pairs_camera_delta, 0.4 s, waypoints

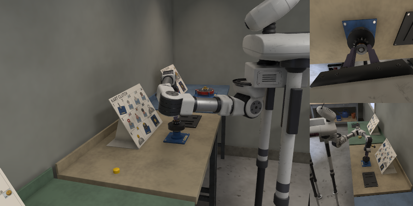R 116 73 1423, 18 95 24, 15 -27 95, 35. Base. Camera 584, -4 -96 -26

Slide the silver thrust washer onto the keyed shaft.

position x=+1 y=+7 z=+2 rotation rx=+0.3 ry=-0.2 rz=+0.6 grip=-10 | base forward=+0 left=+0 turn_left=+0.0
